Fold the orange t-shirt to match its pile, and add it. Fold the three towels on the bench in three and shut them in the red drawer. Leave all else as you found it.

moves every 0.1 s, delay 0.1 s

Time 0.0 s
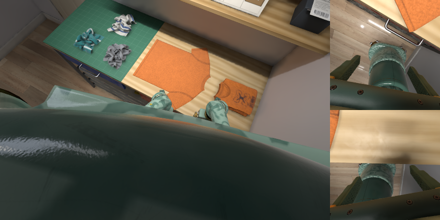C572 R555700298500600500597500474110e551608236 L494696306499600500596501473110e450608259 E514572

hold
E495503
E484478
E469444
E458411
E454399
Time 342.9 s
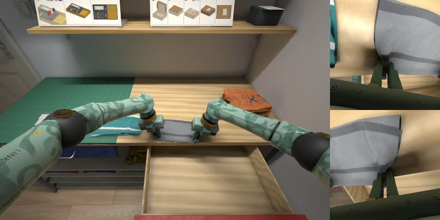C544 R537645352476597503596524489008e588573291 L490645357524597497596476488012e439564303 E500543

hold
R501500499
hold
hold
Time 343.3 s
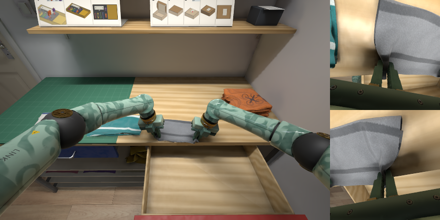C544 R536645351476597503596525488006e588573291 L490644357524597498596476488012e439564303 E500543

R501500500500500499506
hold
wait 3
R501495499 L499496499
R501490499 L499491499
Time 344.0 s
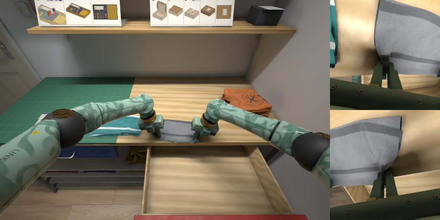C544 R536645352476597503596524488006e588573291 L490644357524597498596476488012e439564303 E500543

R500485499500499500500 L499485498499499501500
R501481499 L500481497
R501478499500499500500 L499479498500499500497
R500478498 L499480498
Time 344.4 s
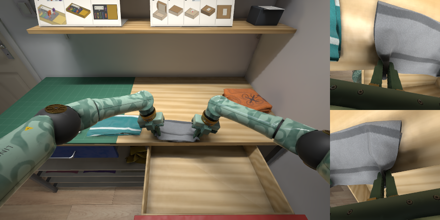C544 R537638351476597503596524489006e591570291 L490638356524597498597476489011e434559304 E500543

R500481499500499499500 L499482498499500500500
R500483499 L500484498499500501500
R500487499 L500487498
R500491499500499500500 L500491498
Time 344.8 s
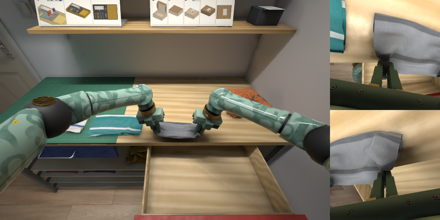C544 R536631351476597503597524490006e593567291 L490631356524597497597476490011e432556305 E500543

R500495499 L499495499
hold
hold
hold
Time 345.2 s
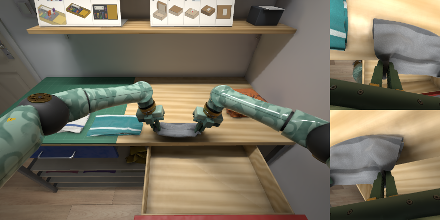C544 R536629351476597503597524491006e593566292 L490629356524597497597476490011e431554305 E500543

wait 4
R501491498 L500490498500499500500
R501481497 L500480495
R501472494500499500500 L500472492500499500500e488478502
R501468491499498500500 L501468489500498500500
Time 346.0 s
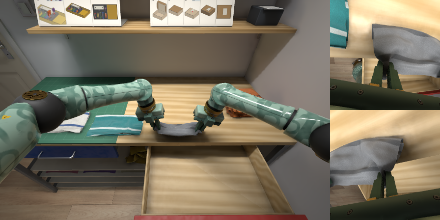C544 R537625350476597503597524491006e594564291 L490625355524597498597476491011e429552305 E500543

R503471489499498500500 L502470486
R504478487499498500500 L503477484499498500500
R507488485499498500500 L506488481499498499500
R510496483499497501500 L509496479500498499500
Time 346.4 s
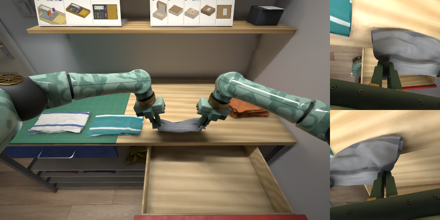C544 R538614346476597502597524493006e599558291 L491614350524597498597476493011e424542306 E500543

R516501479500497501500 L515501474500498499500
R521502477500498501500 L520503472499498499500
R525504477500498501500 L524503473499498498500
R526505481500497501500 L525504477500498498500
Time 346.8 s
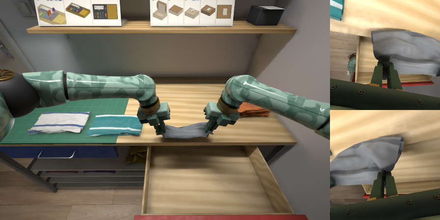C544 R544613338474597501597526496006e608558284 L497613339526597499596474496011e423540305 E500543

R524507487499498501500 L522506485500498499500
R521508493499499502500 L520508492500499499500
R519511497 L518512496500499498500
R518514498500499501500 L518515498
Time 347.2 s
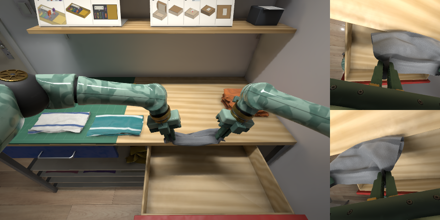C544 R553616332472596500596528498006e615559276 L507616333528596500596472499011e428541306 E500543

R517519498500500501500 L517518498500500499500
R518522498501500501500 L517522498500500498500
R517525498501500502500 L516526498500500498500
R517527499 L516528499500500498500
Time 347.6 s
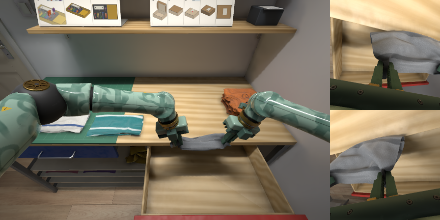C544 R561624331470595500595530498006e618562272 L514624332531595499595469499011e434547306 E500543

R516530499500500501500 L516531499e519521496
R515532499500500501500 L515533499501500498500e519522495
R514531499500500501500 L513532499
R511528499501500501500 L510529499500500499500
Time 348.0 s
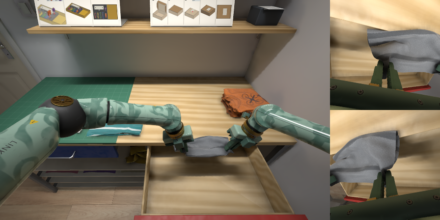C544 R567637331467595500595533498006e618566269 L521637332533594499594467499011e442557305 E500543

R508522500 L508522500500500499500
R506515500 L505516500
R503507500500500500500 L502509500
hold
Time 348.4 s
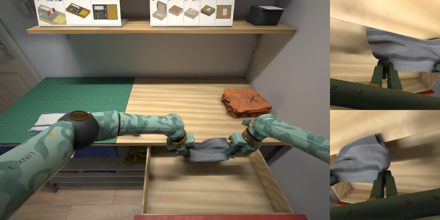C544 R571647331466594500594534499006e617571268 L525647331534594499594466499011e447565302 E500543

L500500499
hold
hold
hold
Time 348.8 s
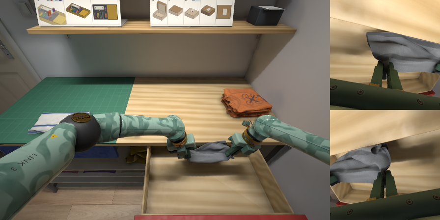C544 R571648331466594500594534498006e617571268 L525648331534594499594466499011e448565302 E500543

hold
hold
R500500495 L499500496500500499500
R500500491500500501500 L499501491
R500501486 L499501486501500499500
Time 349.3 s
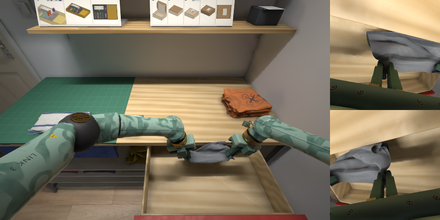C544 R571648330466594500594534498006e617571267 L525648330535594499594465499011e447565302 E500543

R500501484501500502500 L499501484501500499500
R500501483 L499502484500500499500
R500501485500500502500 L500502486500500499500
R500500489 L499501489500500499500
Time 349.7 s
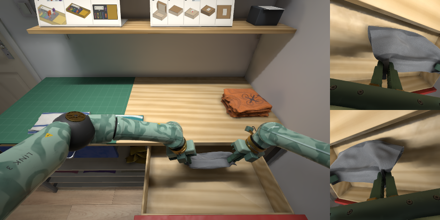C544 R571649323464593501593536498006e621570263 L525649324537593500593463499011e444565302 E500543

R500500492 L499500493500500499500
L499499496
hold
hold
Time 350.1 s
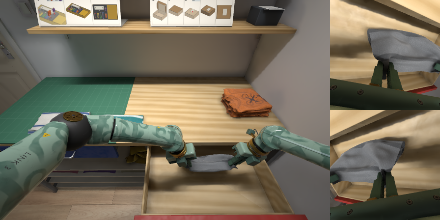C544 R571649321463593501593537498006e622570260 L525649321538593500593462499011e443565302 E500543

hold
hold
hold
hold
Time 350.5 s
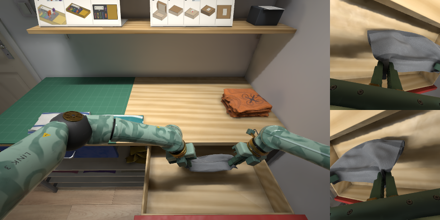C544 R571649321463593501593537498006e622570260 L525649321538593500593462499011e442565302 E500543

hold
R500503504500500501500 L500504505
R500508510 L500508510500500499500
R500513514500500502500 L500512514500500498500
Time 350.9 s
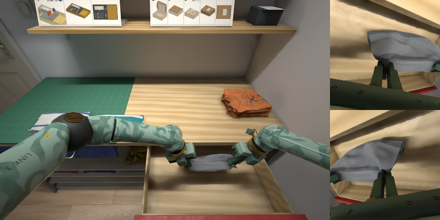C543 R571650322462592501592538498006e622570261 L525650323538593500593462499011e443566302 E500543

R500516516501499502500 L500516516500500498500
R501517514501500502500 L500517514500500498500
R501517511501500502500 L500517511500500497500
R500516507500500502500 L500517507501500497500
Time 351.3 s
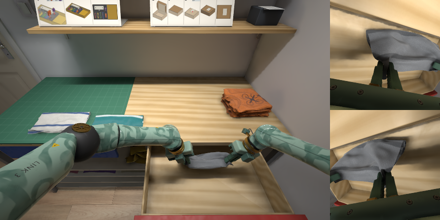C544 R571657328459591500591541499006e616575265 L525657329541591499591459499011e446572299 E500543

R500517504500500502500 L500517504501500497500
R500517501501500503500 L500516501500500497500
R500516497501500504500 L500517497500500497500
R501516492500500504500 L500517492501500496500e498511494
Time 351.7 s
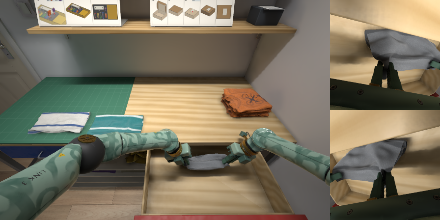C544 R571664330455589500589545499006e611580267 L525664330545589499589455499011e448579295 E500543

R500516487500500505500 L500516487501500495500e494510494
R500515484501500505500 L499515485500500495500
R501514484501500504500 L499514483500500495500
R501514484500500504500 L499514483500500495500
